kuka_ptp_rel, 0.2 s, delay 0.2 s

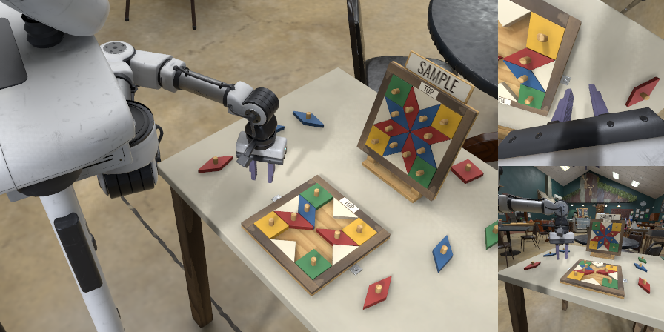R joints -83 87 95 137 -82 -88 -105, 565 85 875, 3 2 -100, -77 64 -1, 30. Torso joints 653. Base. Camera 133 -809 1921, 28 64 -71, 91 -42 -2

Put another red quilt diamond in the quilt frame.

PTP_REL {A1 -7.84, A2 -0.22, A3 0.13, A4 -0.82, A5 -0.22, A6 0.56, A7 5.70}
